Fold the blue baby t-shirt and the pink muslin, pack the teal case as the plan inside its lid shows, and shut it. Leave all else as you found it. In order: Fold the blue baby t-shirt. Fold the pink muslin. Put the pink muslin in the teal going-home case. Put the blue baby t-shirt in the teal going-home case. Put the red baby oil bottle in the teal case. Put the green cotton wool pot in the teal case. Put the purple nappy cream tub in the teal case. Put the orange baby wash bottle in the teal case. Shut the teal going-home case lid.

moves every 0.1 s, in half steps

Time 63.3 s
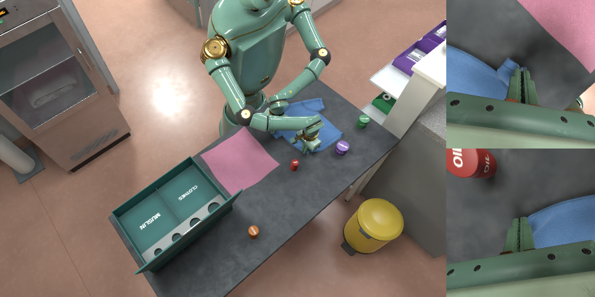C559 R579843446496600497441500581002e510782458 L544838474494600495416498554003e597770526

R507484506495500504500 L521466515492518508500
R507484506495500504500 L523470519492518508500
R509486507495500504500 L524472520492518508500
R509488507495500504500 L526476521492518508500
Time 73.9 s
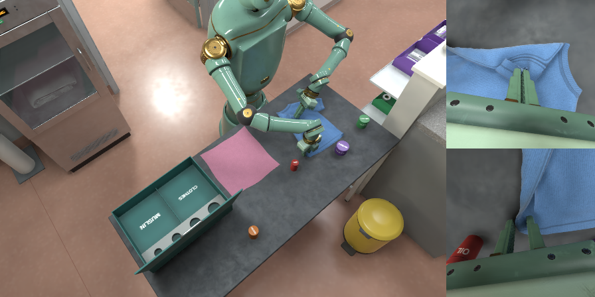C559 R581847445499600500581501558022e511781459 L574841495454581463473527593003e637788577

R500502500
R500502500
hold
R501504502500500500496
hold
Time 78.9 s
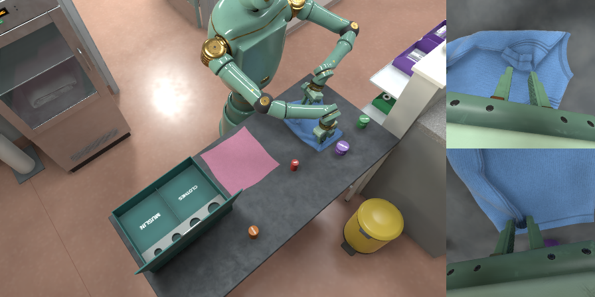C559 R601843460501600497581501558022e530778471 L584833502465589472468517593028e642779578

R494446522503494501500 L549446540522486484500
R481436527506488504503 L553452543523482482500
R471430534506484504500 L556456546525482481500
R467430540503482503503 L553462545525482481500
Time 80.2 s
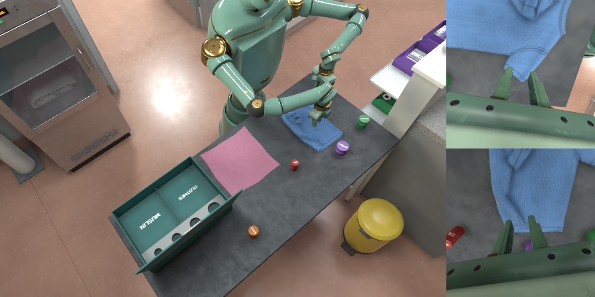C559 R593822471499600500568500573027e522771461 L601819517490599492449502586028e647758580

R490500508 L520504490504486498500
R486500512 L531504485505476496500
R480498515 L539506479507468495500
R478498516 L545506477507466495500
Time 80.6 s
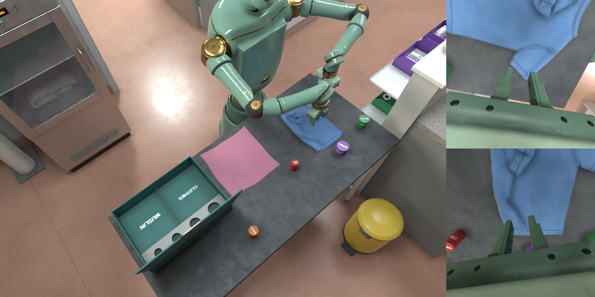C559 R590822474499600500568500573027e520771460 L608820514494600494436500577028e647757579

R478498516 L545506477507466495500
R479500517 L545506479506466493500
R478500516 L543508478506466493500
R479500517 L535508475505466496500
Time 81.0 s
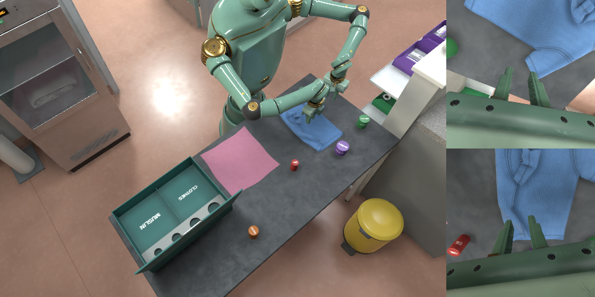C559 R586822477500600500568501573027e517771458 L617822509498600498419500559028e646756575

R479500517500500500497 L527508471503466497500
R481500517 L519510468501466497500
R481500517 L514512466499466498497
R482500518 L509512466500466500500
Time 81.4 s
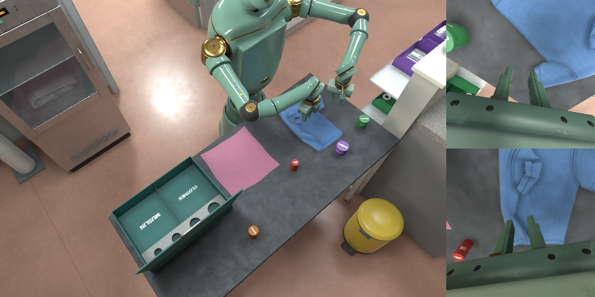C559 R582822480500600500568501573024e514771456 L622824502500600500407500537026e644756569

R482500518 L509512466500464500500
R482500520 L509512466498464501500
R483500522 L511512465498464501500
R485502521 L511512465500466500500
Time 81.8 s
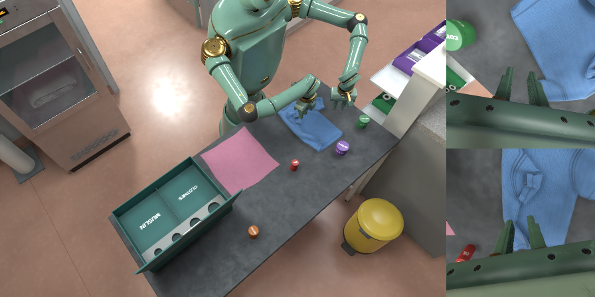C559 R578823485500600499568501573024e513771455 L624827494499600500401499511025e641757563

R487502521 L509512466499466498500
R485504521 L509514466499466498500
R486502523 L509512466497466499500
R488502522 L508514466498466501500
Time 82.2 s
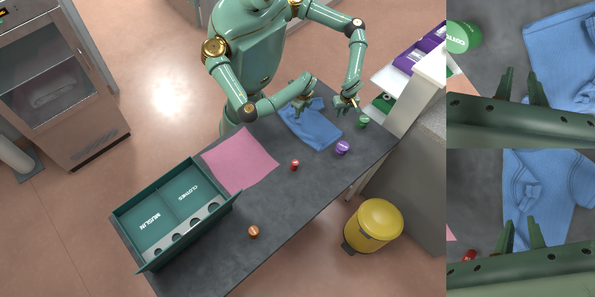C559 R576823489500600500568501573024e512771455 L626830487500600500401500486025e638758556

R488502522 L504516468498464501500
R486504523 L499520472499466498500
R486502523 L496522476499466498497
R488502522502500499500 L497524477500466500500
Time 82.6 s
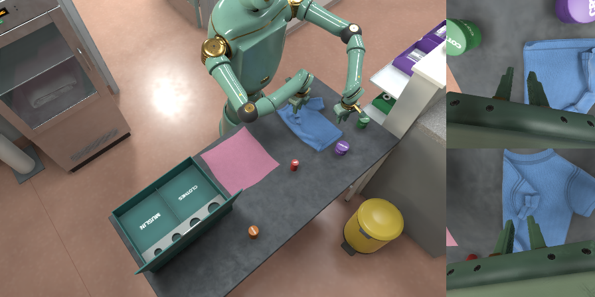C559 R573824494500600499568501573024e512771455 L627835481500600500408500461022e633761550

R488502522 L497524477498466501500
R489504520 L496518480497472499500
R493502514 L496512486499480498500
R497500508 L500506494500490500500
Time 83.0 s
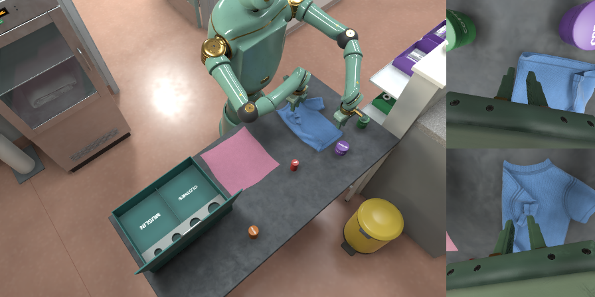C559 R571825498500600500568500573024e512772455 L626839476500600500418500443022e629763546

hold
hold
L498498501
hold
hold
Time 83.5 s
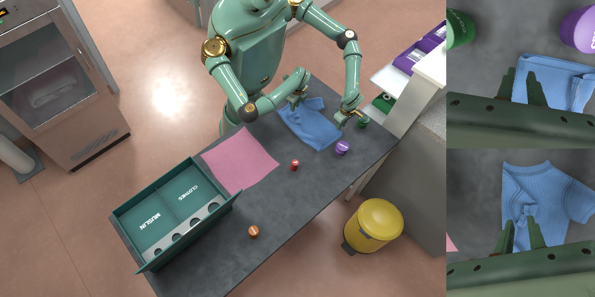C559 R571825498500600500568500573024e513772455 L626839476500600500419500442022e629763545

hold
L498498501
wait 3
R497504499499506503500
R497510497497514503500
R496518495496522506500
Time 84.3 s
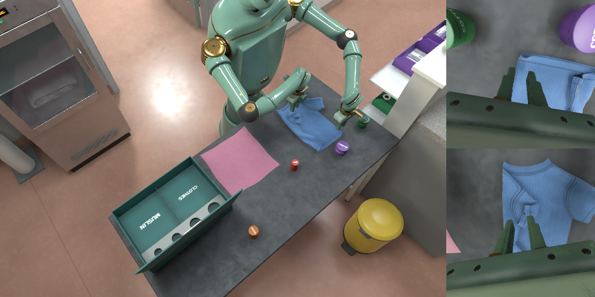C559 R571826497498600499572502570024e513771456 L626839476500600500419500442022e629763546

R495522493496528506500
R494524492495530509500e504506505
R492526492495530509500
R493526494495530509500
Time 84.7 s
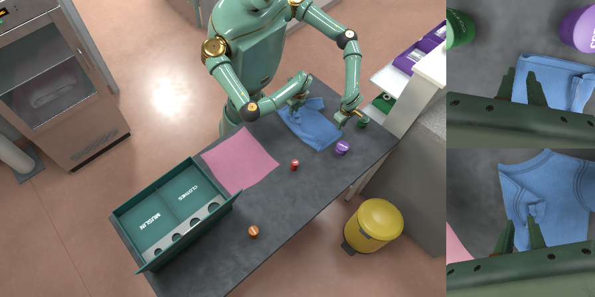C559 R569831496492600497584509553024e515772457 L626839476500600500419500442022e629763545

R494524492494530507500
R496524491494530507500
R495526493494530507500
R496532495496524506500
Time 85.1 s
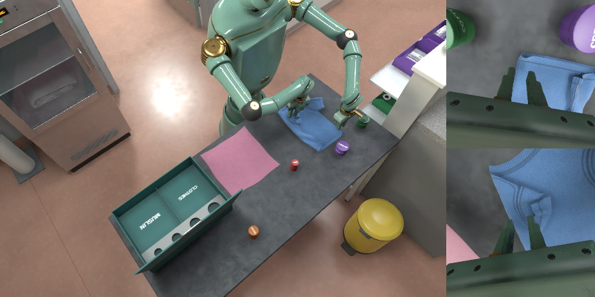C559 R569837494485599496593516533024e516772458 L626839476500600500419500442022e629763545

R496538495497516503500
R497536499499508503500
R499530503
R508518503
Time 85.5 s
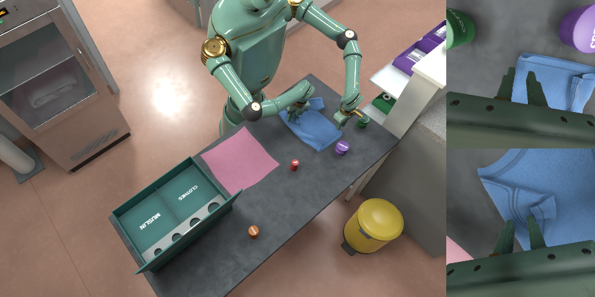C559 R568844494482598496595518525024e517776460 L626839476500600500419500442022e629763545

R515506505
R519500505499500498497e512510512
R520498507
R520500507
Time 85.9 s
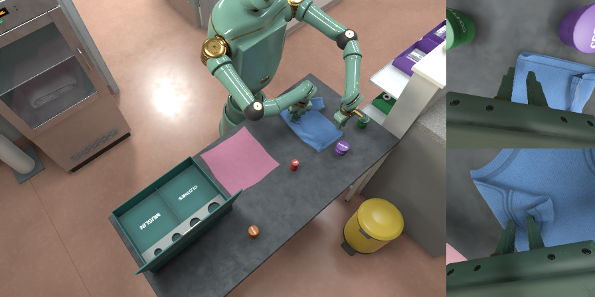C559 R572845495482598496595518525020e519778462 L626839476500600500419500442022e629763545

R522498506
R522500506
R521500504
R519500505
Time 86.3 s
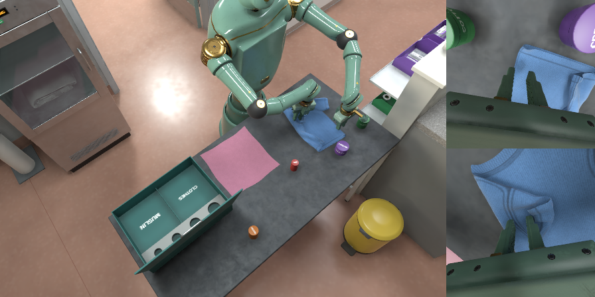C559 R576845495482598496595518525020e523778465 L626839476500600500419500442022e629763545

R520500507
R520500507
R520500507
R519500505
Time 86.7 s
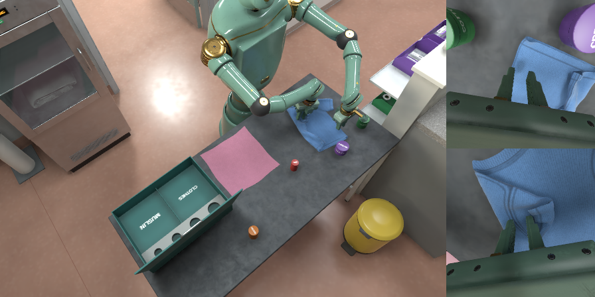C559 R580846497482598496595518525020e526778468 L626839476500600500419500442022e629763545

R519500505
R519500505
R520498507
R518492506
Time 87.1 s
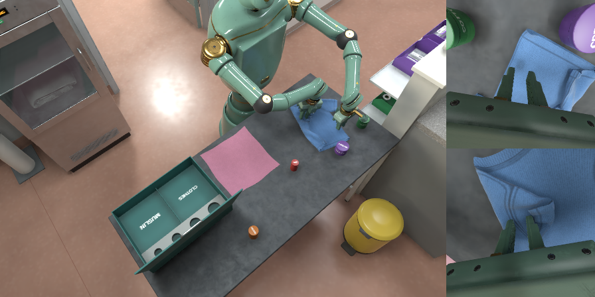C559 R585846498482598496595518525020e530778471 L626839476500600500419500442022e629763545

R516484506
R510468504501500493500
R503454501505500485500
R488446496506500478500
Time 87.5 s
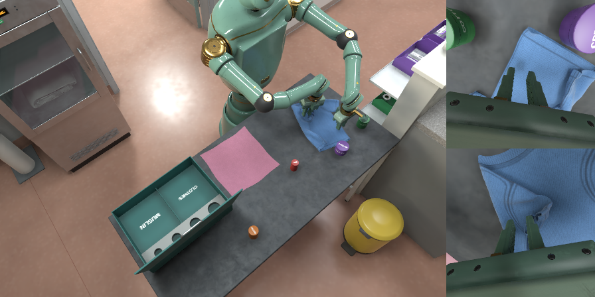C559 R587840498488599497596513525020e529775469 L626839476500600500419500442022e629763545

R476446495507500475500
R481464495506500482500
R491486499
hold
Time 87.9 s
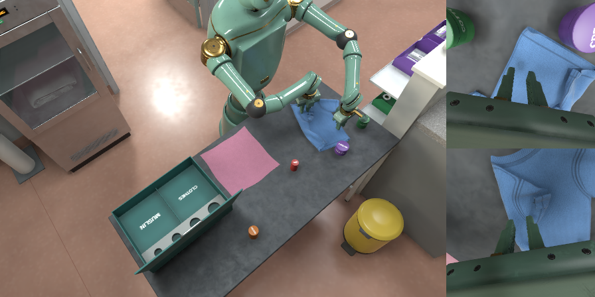C559 R584832497500600500597500525020e522773462 L626839476500600500419500442022e629763545

hold
R496506510498498501500 L494500492500504500500
R492512523500496500500 L488502481500508500500
R489522537500494500500e505524513 L481506469500512500500
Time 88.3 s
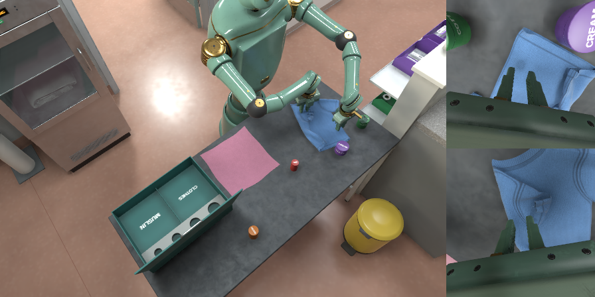C559 R584833500500600500596500527020e522773462 L625839474500600500417500444022e627764544

R486528545500492500500 L477510462499514498500
R488538540500492500500 L477520466499512498500
R492542527500494500500 L484526476500508500500
R495540515 L493528488
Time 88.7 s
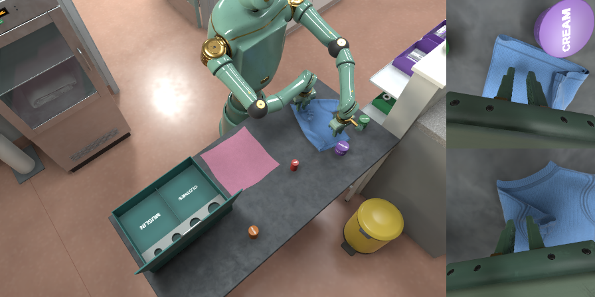C559 R581841507499600500595501532020e523780466 L621843468500600500413500451022e618768537

R498530505 L498526496
R498518501 L500516500497502499500
hold
hold
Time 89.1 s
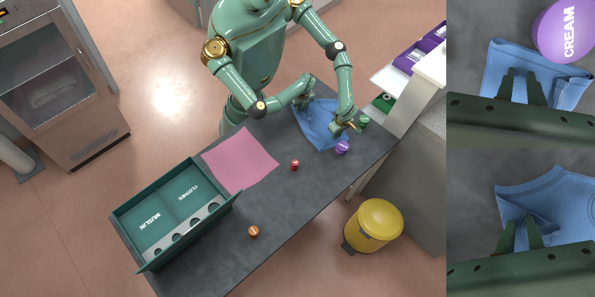C559 R581846508499600500595501532020e523782467 L621847467500600500412500453022e616770536

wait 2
R500500500 L498500501
hold
R500502500 L498502501
L500502500
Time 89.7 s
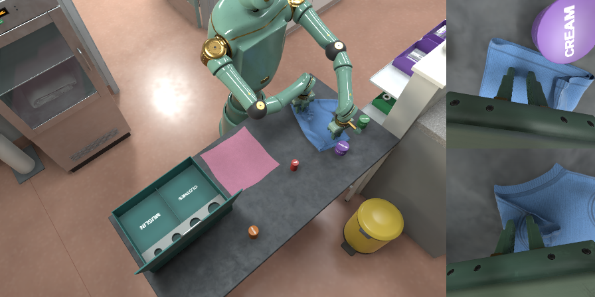C559 R581846508499600500595501532020e522783467 L621848467500600500412500453022e616770536

L500502500
R496500502 L498502501500498500500
R492502501500498500500 L495500504
R487502499500494500500 L492500506500496500500
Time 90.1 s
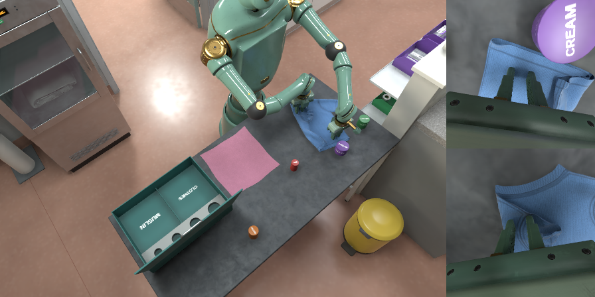C559 R580846508500600500594500533020e522783467 L620848467500600500413500452022e616770536

R480500498500492500500 L490502508500492500500
R475500497500492500500 L487500510500492500500
R473500498500492500500 L485500511500490500500
R472500496500490500500 L485502511500490500500
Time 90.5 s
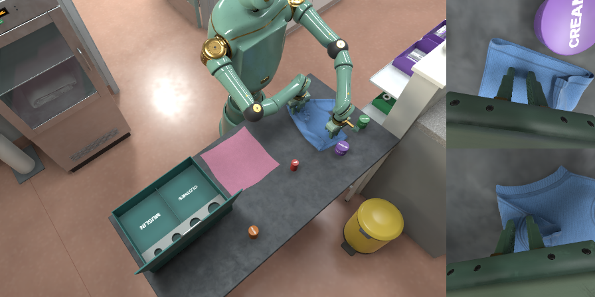C559 R575846507500600500592500539020e518783464 L618848469500600499416500446022e619770538

R472500496500490500500 L483500511501490502500
R472502495501490502500 L484500513501490502500
R472502496501490502500 L486502512500490500500
R472500496500490500500 L485502511500490500500
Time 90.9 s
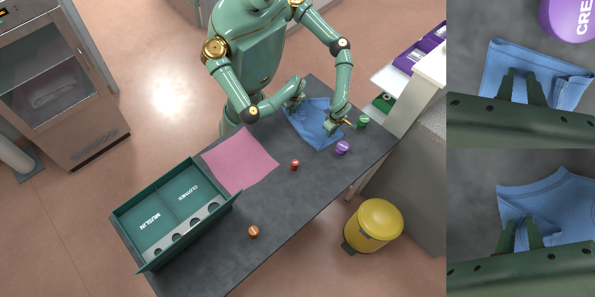C559 R569846506500600500589500546020e514783461 L615848471500600499420500440022e621769540

R474500496500490500500 L485500511500490500500
R474502494501490502500 L485500511500490500500
R474502494501490502500 L485500511500490500500
R474500496500490500500 L486500512501490502500
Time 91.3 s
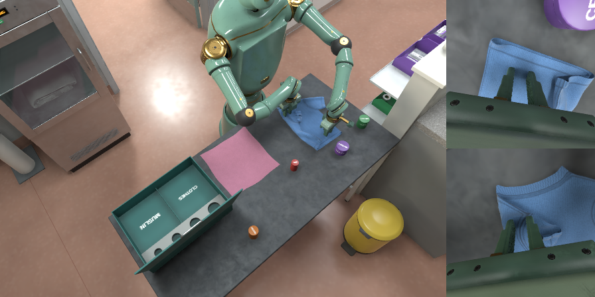C559 R565847505500600500586500551020e510783459 L612848473500600499424500435022e623768541

R474500496500490500500 L486500512501490502500
R476500495500492500500 L485502511500492500500
R481502495500492500500 L487500510500492500500
R485502495498494501500 L490500508500494500500
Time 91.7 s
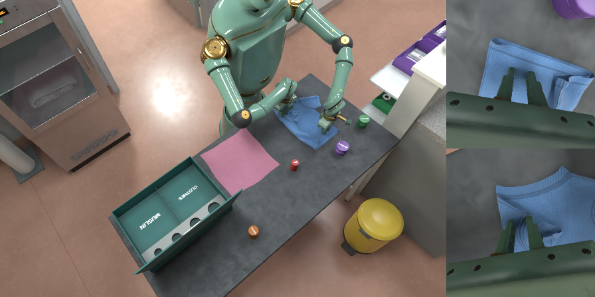C559 R560847504500600500582500557020e505783457 L609848476500600500429500429022e624768542

R488500496498494501500 L493502505500494500500
hold
L496500502
hold
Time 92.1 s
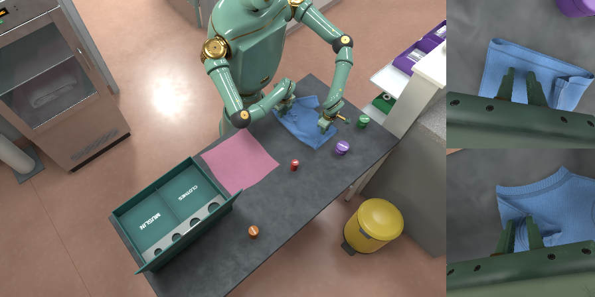C559 R558847503500600500581500559020e504783456 L608848476500600500431500428022e625768542

R498500501
hold
R501490502 L501498502
R505470502500502500500 L501492502
R516456508502506499500 L503482501501502502500
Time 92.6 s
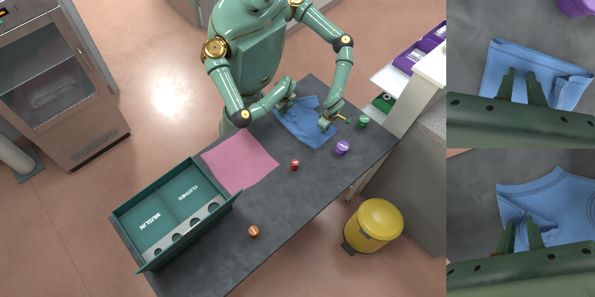C559 R559843504500600500581500558020e505781456 L608847476500600500431500428022e625767542

R534450518502512499500 L503472501501504502500
R554462531500518500503 L507470501500504500500
R574480543500522500500 L512476504500504500500
R583494548500524500500 L518484506502504499500
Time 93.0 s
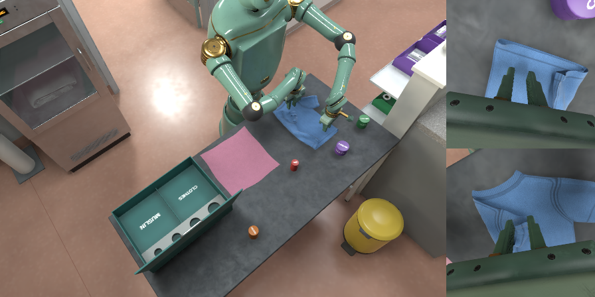C559 R572837511500600500588500547023e517776460 L611842477500600500428500430022e627764543

R585498549500524500500e575502560 L522488506502506499500
R587498548499524498500 L526494506500508500503
R588500550499526498500 L529496507500508500500
R588500550501526497500 L532498508500506500500
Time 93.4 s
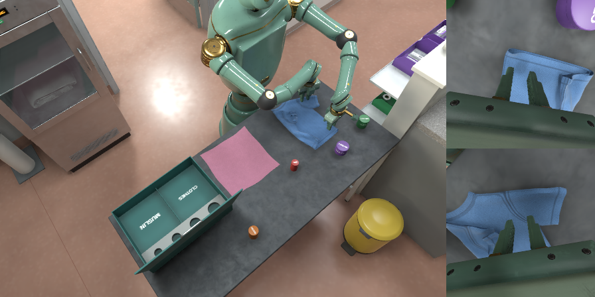C559 R590837521499600500595501530023e533775473 L616840478500600500425500434025e629764545

R585500549501524497500 L532498508500506500500
R571504540499522498500 L526498506500506500500
R550512527499520498500 L520498507500506500500
R527514513500514496500 L512498504
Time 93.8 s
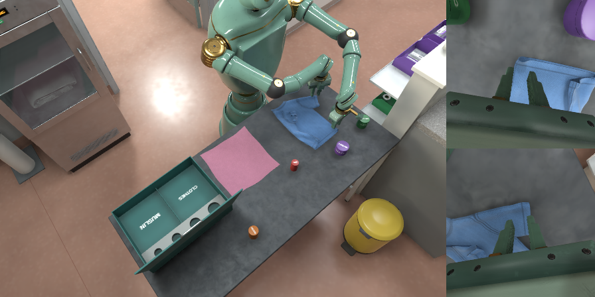C559 R603838528499600500599501515023e543774488 L622840480499600500422500437025e630764548

R510508504
R502502499499502498500
hold
hold
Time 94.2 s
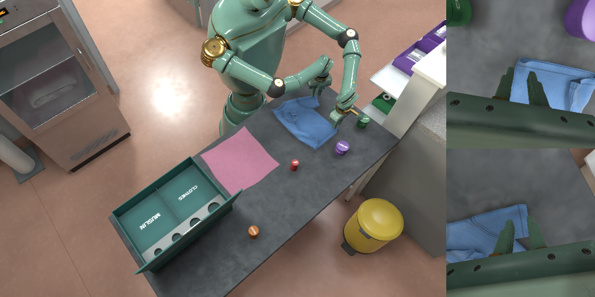C559 R604839528500600500599500513023e544775490 L622840479499600500422500437025e631764548

R500508500500502500500 L498506501
R501516502500504500500 L498514501
R502524504500506500500 L500522500
R502528506500508500500 L499526498
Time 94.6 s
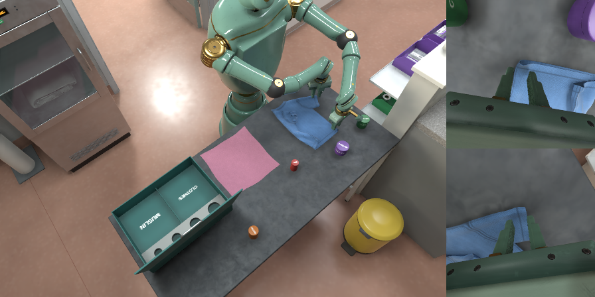C559 R604843529499600500600501509023e544777491 L622844479499600501422500437025e630766547

R502528504500506500500 L499522498
R500520504499504498500 L500516500
R499510503499504498500 L500508500
hold
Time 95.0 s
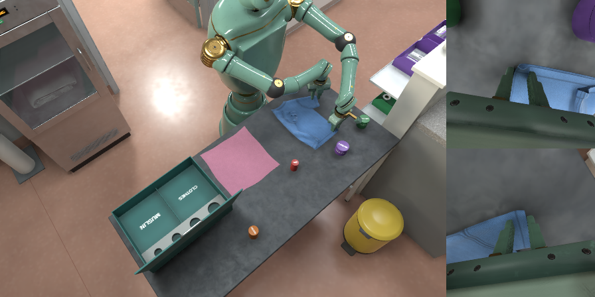C559 R604847529500600500600500506023e543779493 L622847479499600501422500437025e629768547

hold
L498498501500500500497
hold
R500500500 L501502502
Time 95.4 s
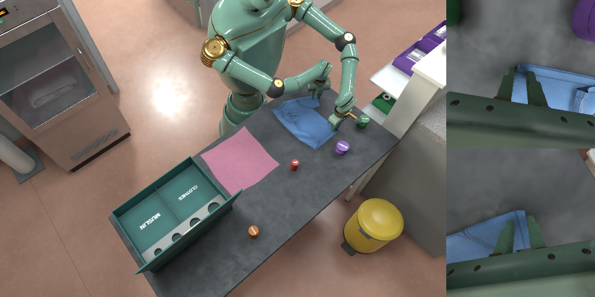C559 R604847529500600500600500506023e543779493 L622847479499600501422500437022e628768547

R500502500 L501504502
R500504500 L500504500
R498504501 L500504500
L498504501500500500503
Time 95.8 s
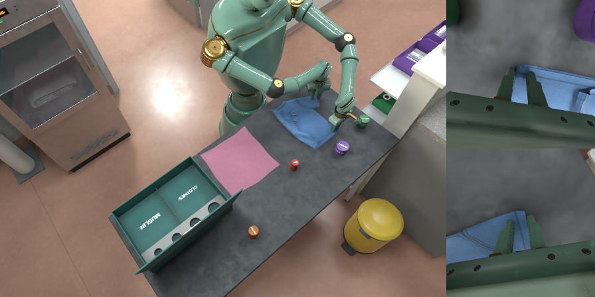C559 R604847529500600500600500506023e543779493 L622848479499600501422500437022e628769547

R500502500 L498504501
hold
R500502500500500500497 L498504501500500500495
R497502499
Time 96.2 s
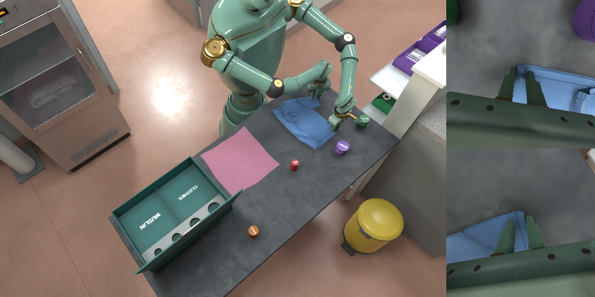C559 R604848529500600500600500506020e543779493 L622848479499600500422500437020e628769547

R496502500500500500496 L497506499500500500497
R496504500
R496504500500500500496 L495504498500502500496
R496502500
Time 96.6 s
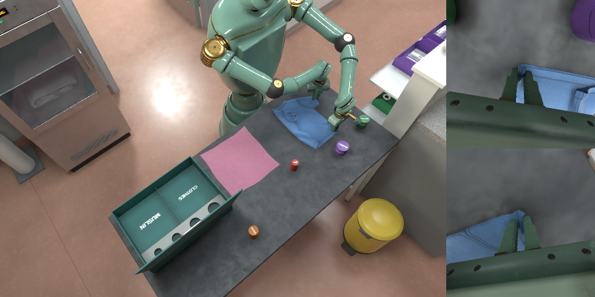C559 R604848529500600500600500506012e543780492 L621848478499600500422499438012e628769546

R496502500500500500497 L495504498502500499497
R496504500
R496504500500500500497 L495504498500500500497
R493504499
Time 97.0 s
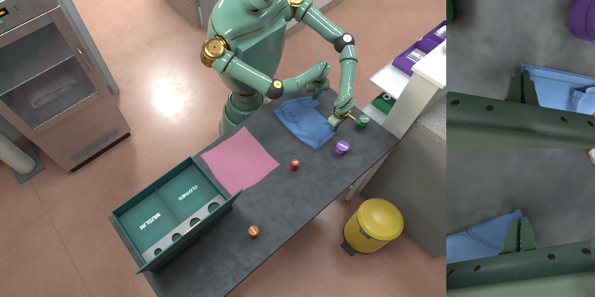C559 R603848529500600500600500506004e543780492 L621848478499600500422500438003e627769546

L495504498
R495502498
R495502498 L495504498
R496504500
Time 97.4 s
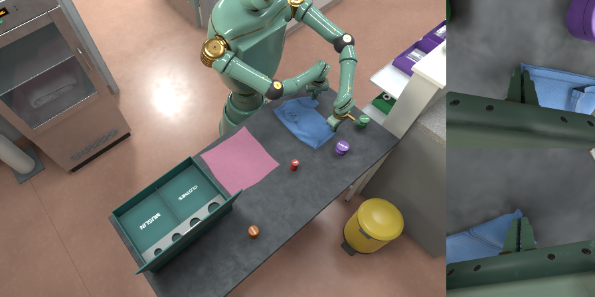C559 R602848529500600500600500506004e542780491 L620848477499600500422500438003e627769545

hold
hold
hold
R494482496501490497500 L497498499501500497500
R488460492504480494500 L497490499502500495500
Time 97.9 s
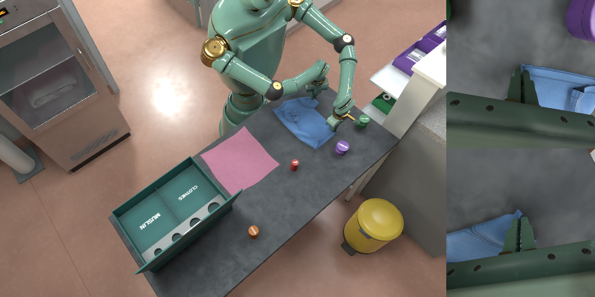C559 R601845529501600501599499510004e542779489 L620848477500600501422501438003e627769545

R485452489506476493500 L495486498502500495500
R482458488506476493500 L495484498502500495500
R479464487504478494500 L495486498502500495500
R479466485504478494500 L494488496503500497500
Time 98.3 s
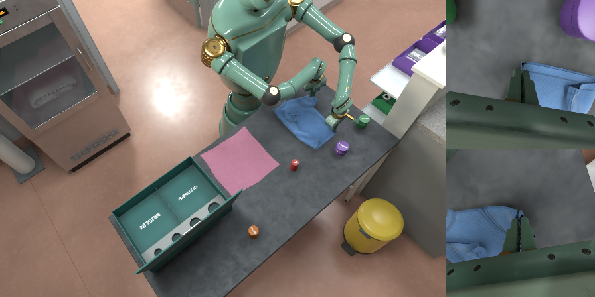C559 R598837526507600505596492527004e538776480 L619845477504600502422505438003e626767544

R478468483504478494500 L494490496503500497500
R475472482503478492500 L494490496502500495500
R473474481503478492500 L494490496502500495500
R472478479503478492500 L491490495503500497500
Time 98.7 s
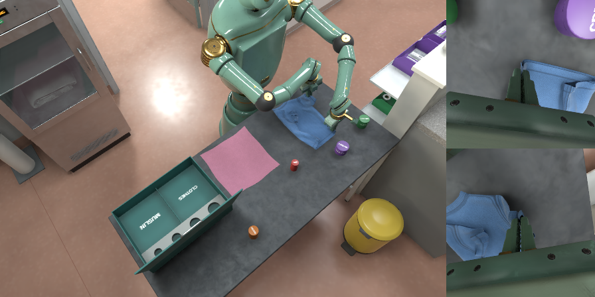C559 R592831522512599509590486542004e531775472 L618843476507600504422508438003e625766542

R471480477503478492500 L491492495503500497500
R469484478503478492500 L491492495502500495500
R468488476503478492500 L491494495502500495500
R468490476501480493500 L491494495503500497500
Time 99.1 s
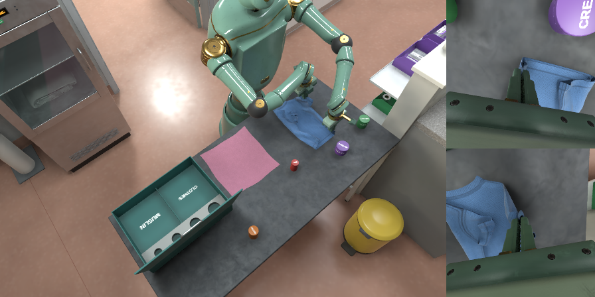C559 R586827516517598513581479555004e523775464 L616841474510599506422512438003e622765539

R468494476501480491500 L493496494503500497500
R467498479501478491500e451520475 L493496494502500495500
R467500477502478490500 L491498495502500495500
R469502478502478490500 L491498495
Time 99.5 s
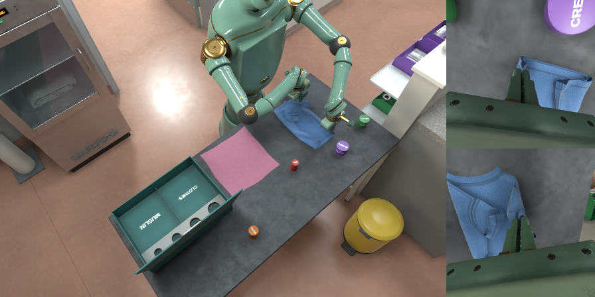C559 R579827511521596517570472566004e512779458 L615841473513599508423515438003e620764537

R471508477501480491500 L492500497503500497500
R472512479500480489500 L492502497502500495500
R472514479500478489500 L492502497502500495500
R473516481500478489500 L494504496503500497500
